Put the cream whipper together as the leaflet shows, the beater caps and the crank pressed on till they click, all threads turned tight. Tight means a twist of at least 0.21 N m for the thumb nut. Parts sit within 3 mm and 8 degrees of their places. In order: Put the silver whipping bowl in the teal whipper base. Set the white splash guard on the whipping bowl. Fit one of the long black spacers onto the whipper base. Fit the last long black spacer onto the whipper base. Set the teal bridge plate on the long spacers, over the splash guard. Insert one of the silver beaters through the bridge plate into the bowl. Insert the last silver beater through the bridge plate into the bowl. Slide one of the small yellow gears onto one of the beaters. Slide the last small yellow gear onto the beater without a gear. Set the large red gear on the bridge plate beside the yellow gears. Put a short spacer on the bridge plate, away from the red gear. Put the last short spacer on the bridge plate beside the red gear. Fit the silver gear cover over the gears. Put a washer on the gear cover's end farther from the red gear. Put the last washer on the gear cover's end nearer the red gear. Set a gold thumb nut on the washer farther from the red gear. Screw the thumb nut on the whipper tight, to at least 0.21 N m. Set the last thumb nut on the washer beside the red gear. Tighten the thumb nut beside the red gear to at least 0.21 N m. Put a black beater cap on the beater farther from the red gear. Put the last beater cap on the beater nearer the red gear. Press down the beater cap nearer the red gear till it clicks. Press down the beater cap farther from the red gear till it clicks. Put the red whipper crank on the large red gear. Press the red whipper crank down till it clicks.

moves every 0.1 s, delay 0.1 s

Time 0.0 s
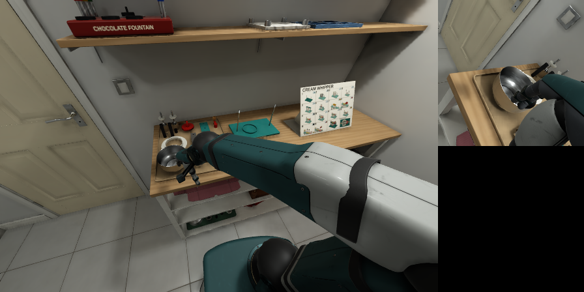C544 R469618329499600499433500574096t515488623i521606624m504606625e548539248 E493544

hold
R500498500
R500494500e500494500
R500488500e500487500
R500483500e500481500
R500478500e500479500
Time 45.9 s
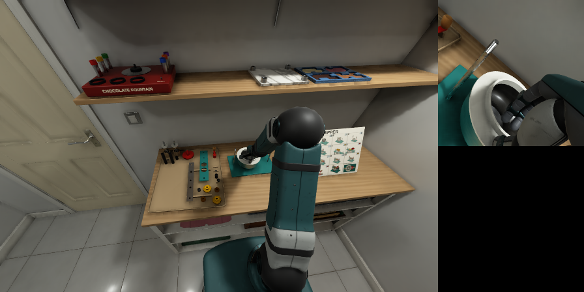C544 R545675394504600501503499600020t515529624i521564625m504564625e541553310 E493544

R500479499
R500480499
R500488500
hold
hold
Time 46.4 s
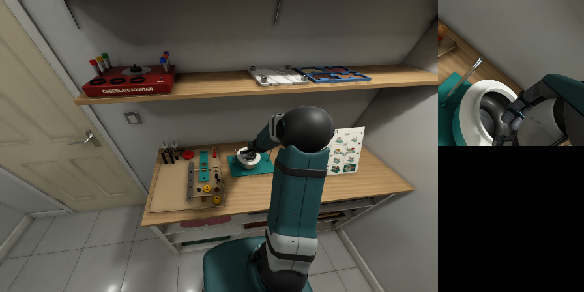C544 R545666394504600501503499600020t515530625i521564625m504564625e541549305 E493544

hold
Rt500499500i500501501
Rt500493501i501509502m500504501
Rt500480502i502523503m500516503
Rt500467500i502532500m501530502
Rt500466498i502531497m502531501
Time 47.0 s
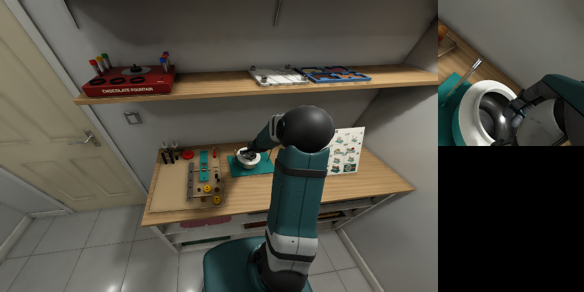C544 R545666394504600501503499600045t515517626i522580628m504574627e541549305 E493544

Rt500476497i501520496m502527498
hold
Rt500496499
Rm500502499
R500495500t500512501i500492501m500492499
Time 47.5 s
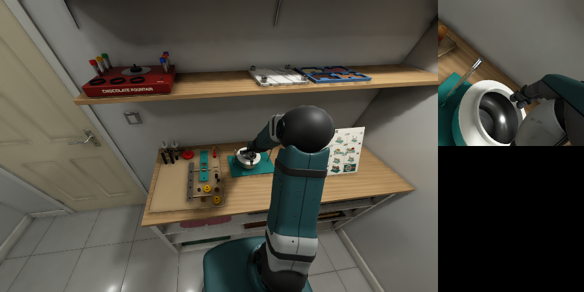C544 R545666394504600501503499600096t515488623i524606624m506606626e541549305 E493544

R497481501t500512502i500488501m500488500
R490468501500498500500t500514501i500489500m500488500
R476465502500495500500t500511500i500494499m500488500
R462473504500493501500t500510500i500492499m500488500
R452488507500491501500t500510500i500489500m500488500
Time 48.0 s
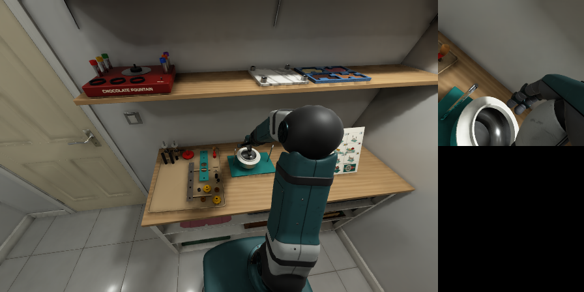C544 R538654395504600501498499600071t515505625i523592626m506590625e539546298 E493544

R446500508500490501500t500511500i500489500m500488500
R445507507499489501500t500509500i500489500m500488500
R444508506500489501500t500509500i500489500m500495500
R444509506500490501500t500502500i500495500m500495500
R444509506500490501500t500503500i500496500m500497500
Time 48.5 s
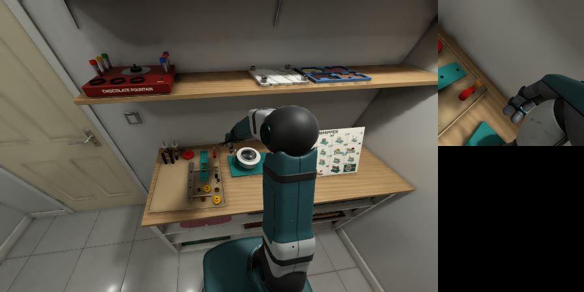C544 R511654398503600502479499598041t515519625i523574626m506575625e531547301 E493544

R443509507500491501500t500501500m500499500
R443509507500491501500t500507499i500495499m500497499
R444509506500491501500t500502500i500498500m500499500
R444509506500492501500i501500500
R444509506500492501500t500499500i500501500
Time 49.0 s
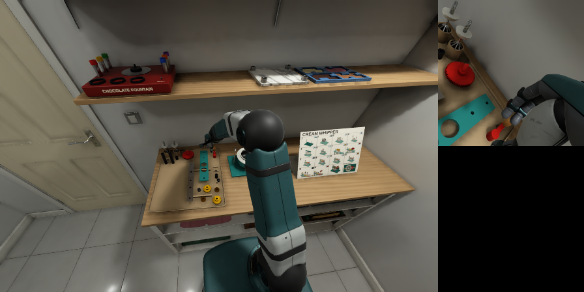C544 R482659402502600501463500593033t515523625i523570625m506571625e520554309 E493544

R445509506500492501500i500501500
R445509506500493501500
R445508506500493501500
R445508506500493501500
R445509506500493501500
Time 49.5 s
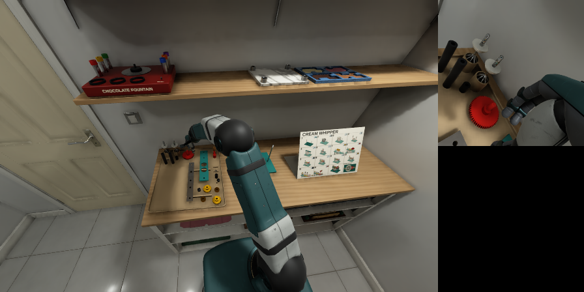C544 R453664406501600500450500587034t515522624i524571625m506571625e507564316 E493544

R446509506500494501500
R449508506500494501500
R454507505500495501500
R460507504500496501500
R467505504501497501500
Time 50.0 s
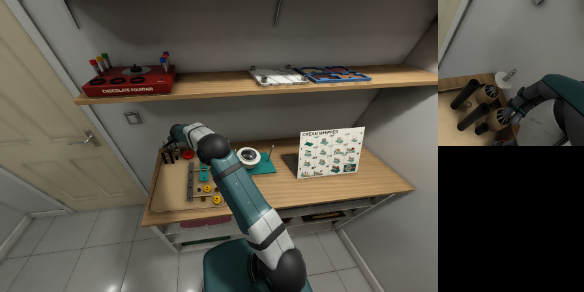C544 R426668409501600500441501581034t515522624i524571625m506571625e494580321 E493544

R475504503501498501500
R486502501
hold
hold
hold
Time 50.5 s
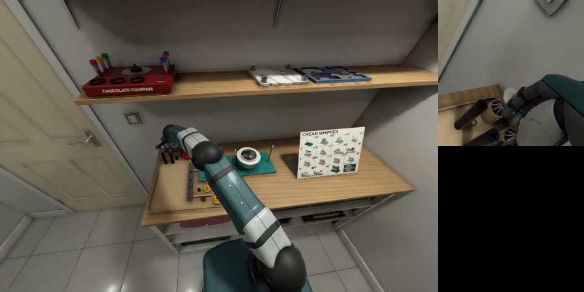C544 R418670410500600500439500580034t515522624i524571625m506571625e489589323 E493544

R500500500500500500500
R500503500
R501514501
R501523501
R501523501
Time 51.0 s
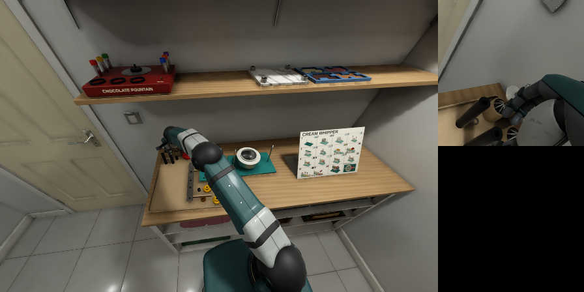C544 R418674411500600500439500580034t515522624i524571625m506571625e489591324 E493544

R501517500
hold
R500503500
R500500500
hold
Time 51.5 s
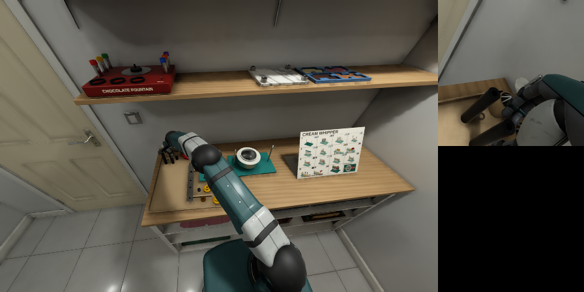C544 R418680411500600500439500580034t515522624i524571625m506571625e488594325 E493544

Rt500505500i500495500m500495500
hold
Rt500505500i500495500m500495500
Rt500505500i500495500m500495500
Rt500504500i500495500m500495500
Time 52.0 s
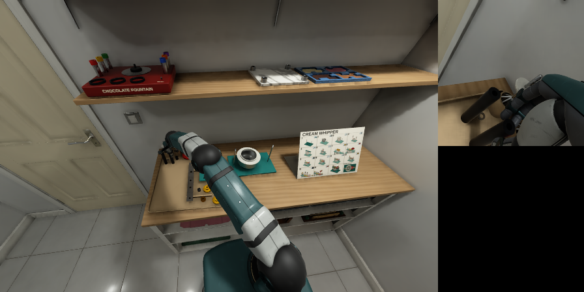C544 R418680411500600500439500580024t515527624i524566625m506566625e488594325 E493544

Rt500504500i500495500m500495500
Rt500504500i500495500m500495500
Rt500505500i500494500m500495500
Rt500499500i500499500m500495500
R500500500m500494500
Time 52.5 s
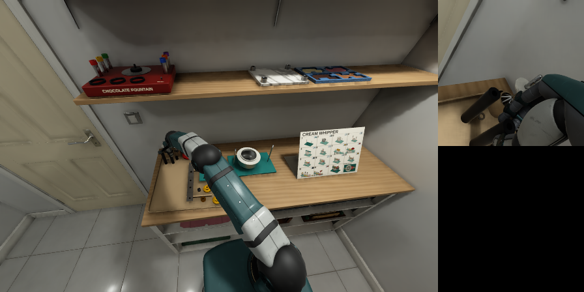C544 R418680411500600500439500580013t515531625i524560626m506559626e488594325 E493544

Rt501510497i499494498m500497498
Rt502520494i498490497m500495497
hold
Rt502520494i498490497m500493497
Ri498489496m499492496
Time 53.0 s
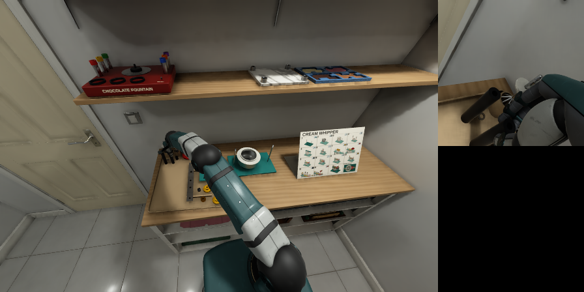C544 R418680411500600500439500580011t515533624i524559626m506557625e488594325 E493544

hold
hold
R500488500
R503476500
R518472499500502500500
R535475498500504500500
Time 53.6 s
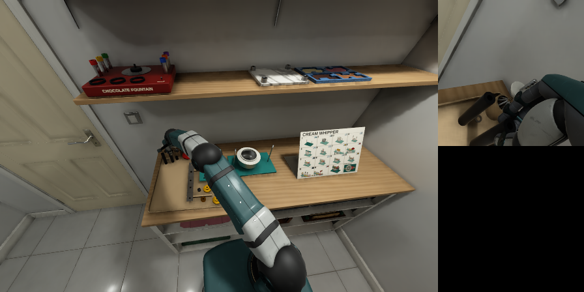C544 R418675411500600500439500580010t515533624i524559626m505557625e489591324 E493544

R546477497500505500500t503520493i498488496
R550478496500506500500t503522491i497487495m500491495
R552479497499507500500t503525490i497486494m500490494
R552479498499507499500t504525490i496485494m500489495
R553478498499507499500
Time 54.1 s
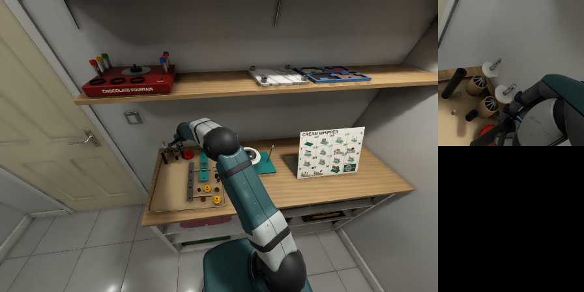C544 R441663409499600501448499585009t515534624i524559626m505557625e501571319 E493544

R553478497500507499500
R554479497500508500500
R554479498499508500500
R554479498499508499500
R554479498499508499500
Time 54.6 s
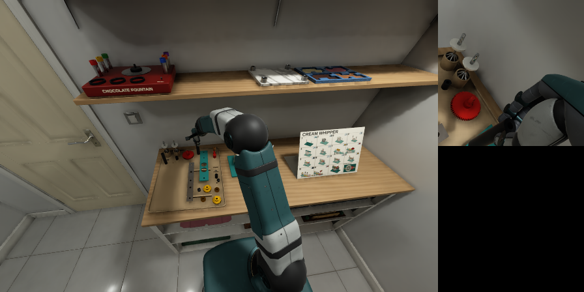C544 R468651407499600501460499592009t515534624i523560626m506557625e515557311 E493544

R554479497500509500500
R554478498500509500500
R554478498499509499500
R554479498499509499500
R552480498500509500500
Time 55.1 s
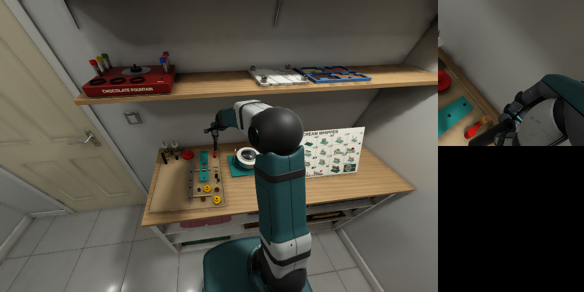C544 R496640405500600501475499597009t515534624i523560626m506557625e526548301 E493544

R548481498500509500500
R543485498499508500500
R537489499499506499500
R527500500500505499500t502522491i498485494m500491495
R517509499t502519493i498487495m500492496
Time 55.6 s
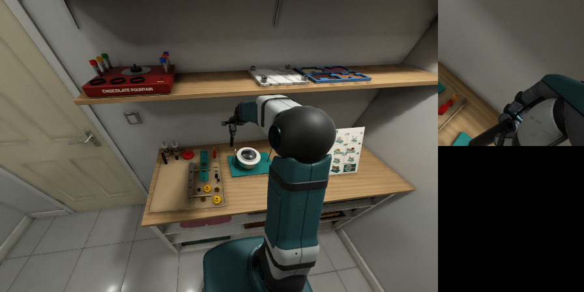C544 R519631404500600500490500600009t515534624i523560626m506557625e533544295 E493544

R509509500t502517494m500493496
Ri497488496
hold
hold
R500500499
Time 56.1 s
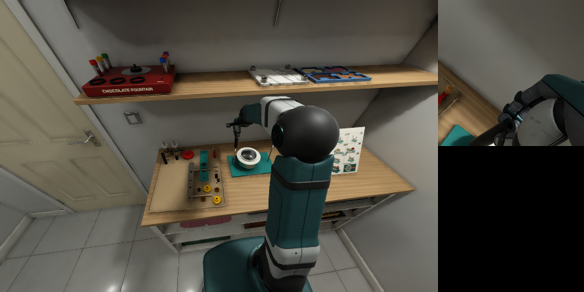C544 R523634404500600500493500600010t515534624i524559626m506557625e534544295 E493544

R501502499502500500500
R501503498503500500500
R501504498503500500500
R501505499
R500505500
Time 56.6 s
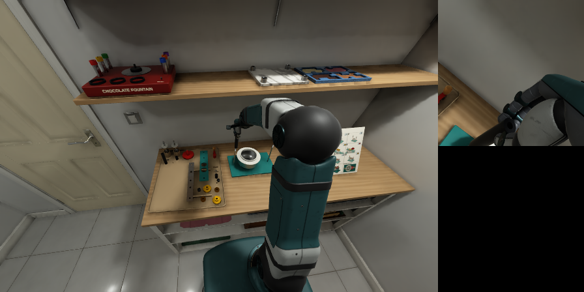C544 R524635403500600504493496600010t515534624i524559626m506557625e535544294 E493544

R500506500
R500505500
R500505500
R500507500t503520493i497486494m500492496
R500500500t504524491i497484494m500490496
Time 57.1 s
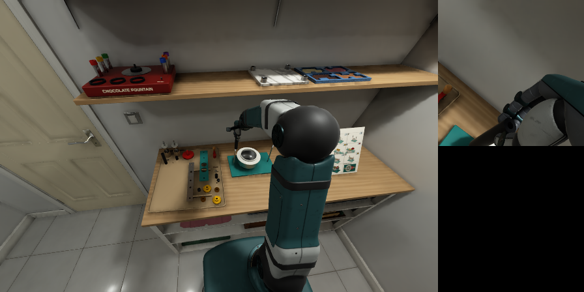C544 R524637404500600504493496600010t515534624i524559626m506557625e535544295 E493544

Rt504525490i497484493m500490495
hold
hold
hold
hold
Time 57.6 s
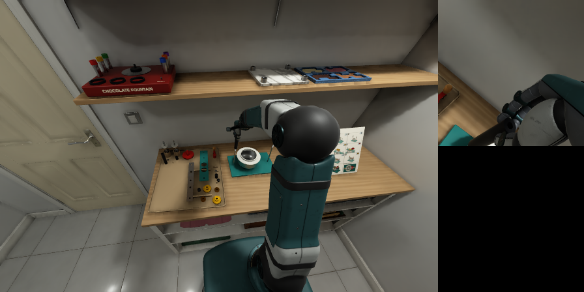C544 R524637404500600504493496600009t514534624i526558625m507557625e535544295 E493544

Rt504522492i496486495m499491496
R499501500t504517495i496488496m499493497
R498501501499499500500
R498502500t505519493i496487495m499492496
R498502499t505522492i496486494m499491496
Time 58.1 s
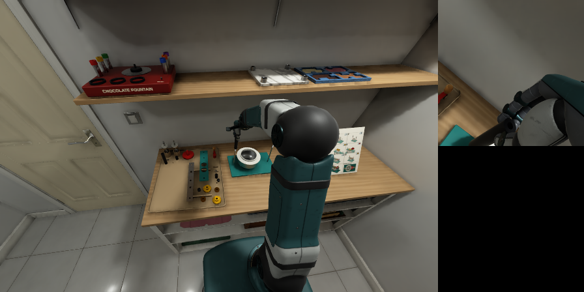C544 R523637404501600503492497600010t515533624i525559626m506557625e534544295 E493544

Rt505524490i496484493m499490495
R500501498t505525490
R501500498m500490495
R502500498i497483493
R503501500
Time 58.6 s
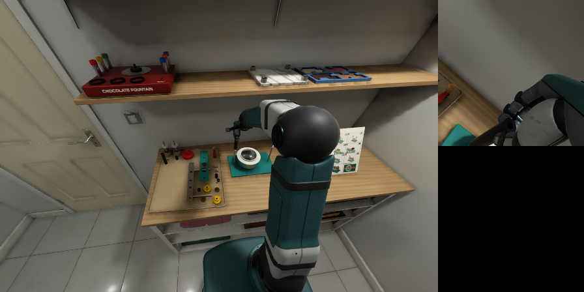C544 R523637403501600503492497600009t515534624i524559626m505557625e534544295 E493544

R503502501500500500500
R503502502
R502501502500500500500
R501501502
R500502502
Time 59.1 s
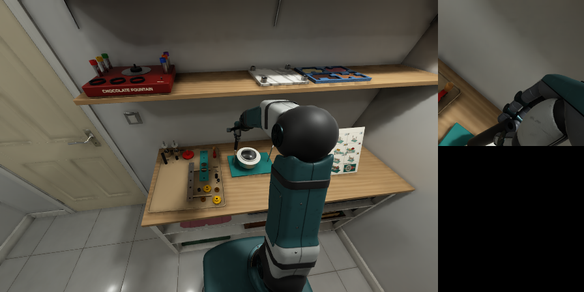C544 R524638403501600503492497600009t516534624i524559626m506556625e535544296 E493544

R499502502
R498502502
R498502500
R499502499
R500502498
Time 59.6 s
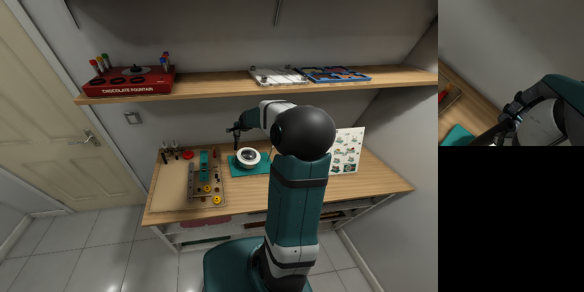C544 R523639404501600503492497600009t516534624i524559626m506557625e534545297 E493544

R501502498
hold
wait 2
R500501500
R500503500t503524491i496482493m500491496
R500505500
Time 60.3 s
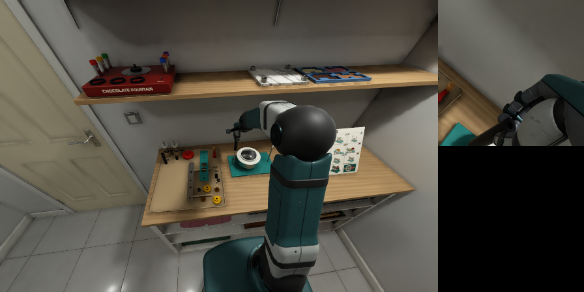C544 R524640403501600503492497600009t516534624i524559626m506557625e534545297 E493544

R500506500
R500506500501500500500t502519493i497485494m500494497
R500506500t502517494i497486494
R501505500
Rt503518494
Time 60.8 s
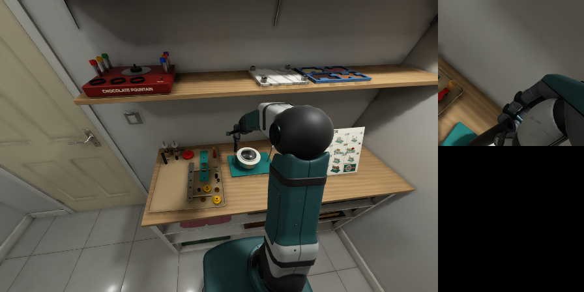C544 R523643403501600504492496600009t515533624i525558626m506557625e534545298 E493544

R500500500i497487495
Rt504518494
hold
R500504500
R501512500
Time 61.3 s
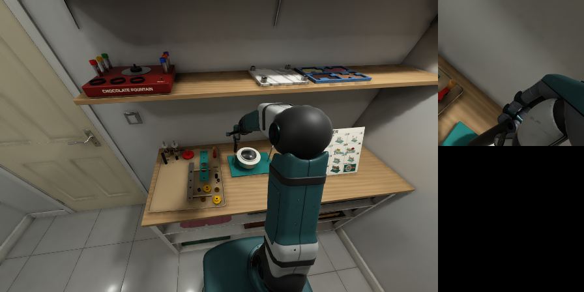C544 R524644403501600504492496600010t515533624i524558625m506557625e534546298 E493544

R501521500
R500527501
R500530501
R501531500
R501532501t504520493i497486494
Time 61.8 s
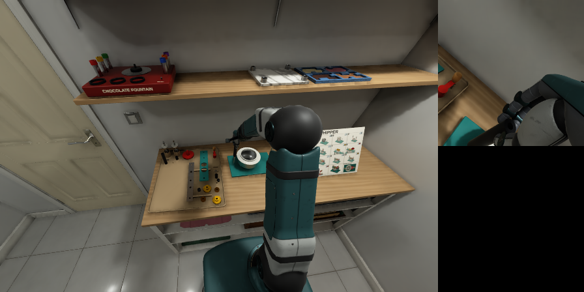C544 R524655404501600504492496600010t515533624i524558625m506556625e534549304 E493544

R501531501t503521492
R501530501t503524491i496484493m500493497
R501527501t504526490i495483493m500492496
R501523501
R501518501
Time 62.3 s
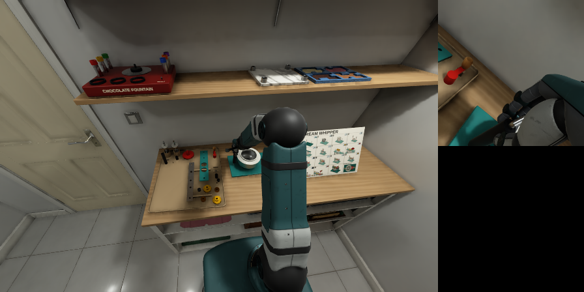C544 R524671403501600504492496600009t515533624i524558625m506556625e533555313 E493544

R501512501i497483493
R501506501
hold
hold
R500500500
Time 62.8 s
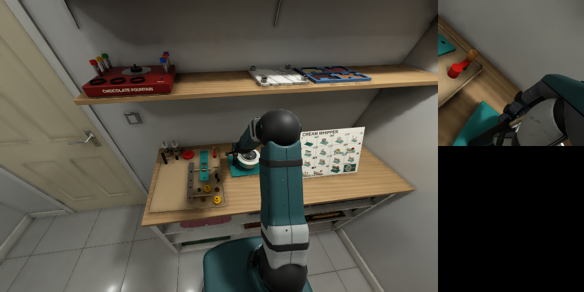C544 R524677403501600504492496600010t516533624i524559626m506556625e533558316 E493544

hold
hold
Rt502526490m500493497
Rt501524491i497484493m500494497
Rt500511497i499493498m500497499
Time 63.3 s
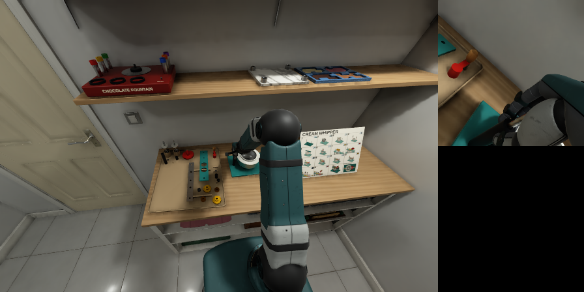C544 R524677403501600504492496600010t516533624i524559626m507556625e533558316 E493544

Rt500499500i500501500m499500500
Rt501497500i499503500m500502500
Rt501496500i500504500m500505500
Rt500490500i500511500m500514500
Ri500511500m500514500
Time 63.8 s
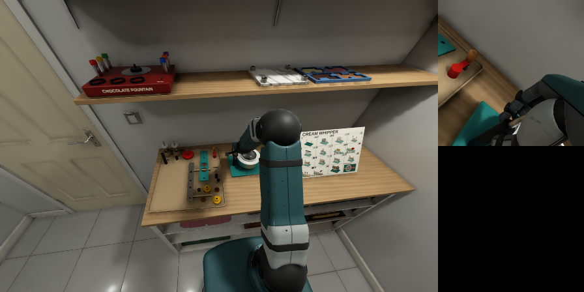C544 R524677403501600504492496600018t517529625i524563626m506560625e533558316 E493544

Rt499495500i500507500m500508500
Ri500501499
Rt499501499
Rt499501500i500499500
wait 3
R501483501t500499500i500501500m500501500
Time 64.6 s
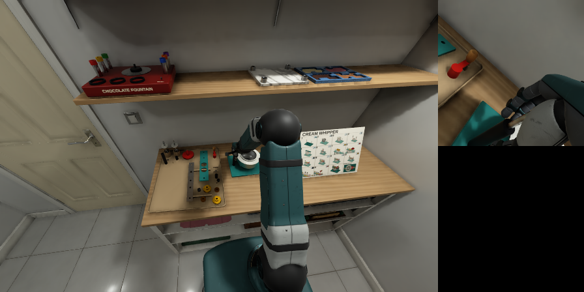C544 R524677403501600504492496600033t515523625i524570626m506570625e533558316 E493544

R501465501
R500453500
R496453500500499500500
R478469502499496500500
R459490503499492500500
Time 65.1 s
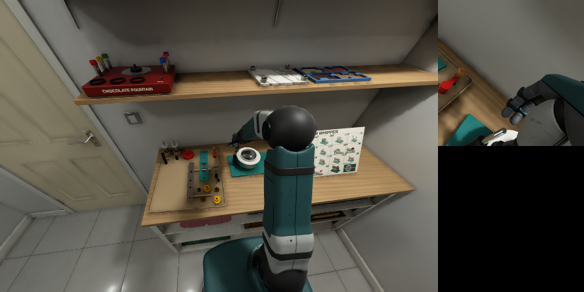C544 R522657404501600504491496599034t515522625i524571626m506571625e533550306 E493544

R449503503499490500500
R446506503500490500500
R445507502500490500500
R443507502499490500500
R443507503499491500500
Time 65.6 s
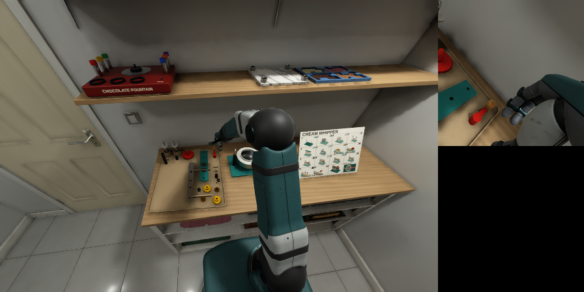C544 R495659405501600503473497596034t515522625i524571626m506571625e525553309 E493544

R443507502500491501500
R444507501500491501500
R444507502500491500500
R444507502500492500500
R444507502500492501500
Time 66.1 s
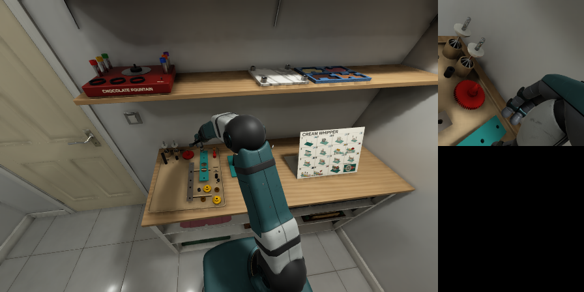C544 R466663407500600502457499590034t515522625i524571626m506571625e513560314 E493544

R444506502500492501500
R444506502500493500500
R445507502500493500500
R445507502500493500500
R446506502500494501500
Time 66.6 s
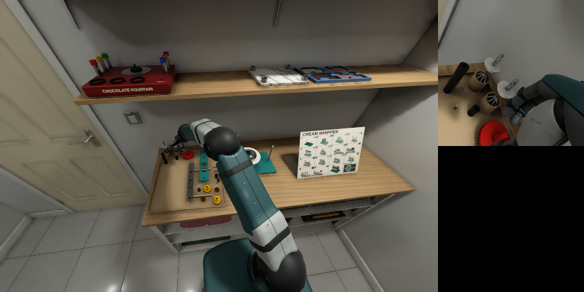C544 R437666408501600501445500583034t515522625i524571626m506571625e500573319 E493544

R447506502500494501500
R452506501500495500500
R458505501500495500500
R465504502501496501500
R472504501501497501500
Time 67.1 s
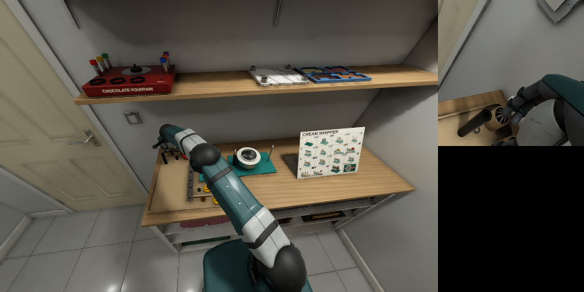C544 R412669409501600500437501577034t515522625i524571626m506571625e487592323 E493544

R484502500
hold
hold
hold
R500512500
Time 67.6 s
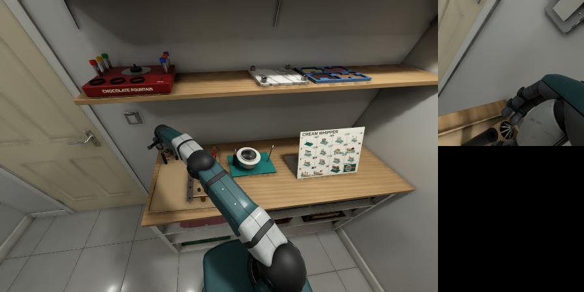C544 R406670410500600500435500576034t515522625i524571626m506571625e483601324 E493544

R499523500
R499525500
R500518500
R501509500
R501503500
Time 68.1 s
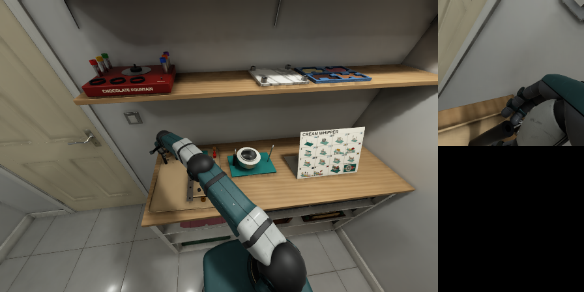C544 R406679410500600500435500576034t515522625i524571626m506571625e483606324 E493544

hold
R500500500
Rt500506500i500494500m500495500
hold
Rt500506500i500494500m500495500
Rt500505500i500494500m500495500
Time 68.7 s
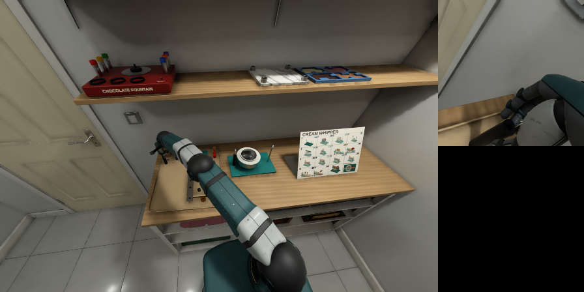C544 R406680410500600500435500576027t515526625i524567626m506568625e483606324 E493544

Rt500505500i500494500m500495500
Rt500505500i500494500m500495500
Rt500505500i500493500m500495500
Rt500500499i500498499m500495500
Rm500495500
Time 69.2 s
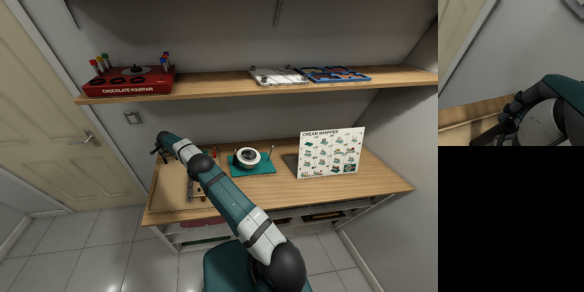C544 R406680410500600500435500576014t515531625i525560626m506561625e483606324 E493544

Rt501503499i499498499m500500499
Rt502514497i498492498m500497498
Rt502522494i498488497m500494497
Rt502521493i498488496m499492496
Ri497488496
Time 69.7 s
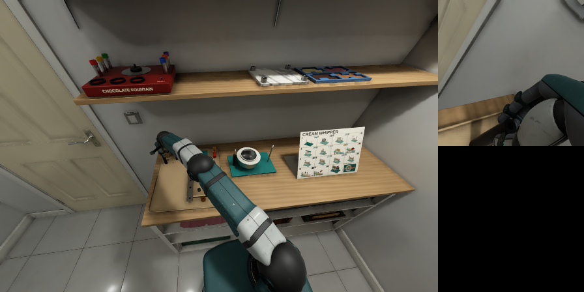C544 R406680410500600500435500576011t515533624i524559626m506559625e483606324 E493544

Ri497488496
Rt504518494
hold
hold
R500488500
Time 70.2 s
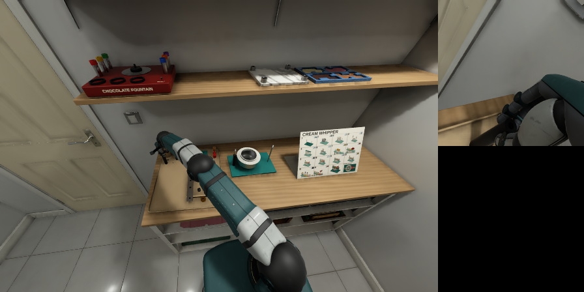C544 R406680410500600500435500576009t514534624i525558626m505558624e483606324 E493544

R501475500
R504462500500501500500
R509456500
R519455500500502500500t504520493i496487495
R531460500499504500500
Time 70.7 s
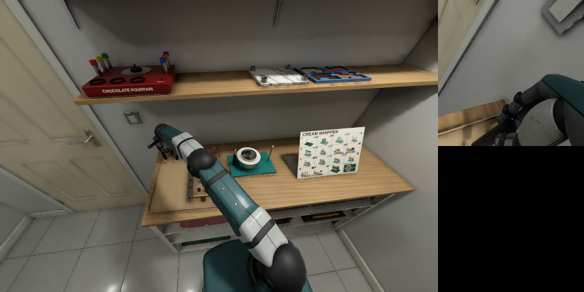C544 R407666410500600500436499577009t514534624i525558626m505558624e485597323 E493544

R542470500499505500500
R549480501500506500500t504522492i497485494m500491496
R552488501500506499500t505525491i497484494m500490496
R554491501499507499500t505526489i497483493
R555492501499507499500t505526490
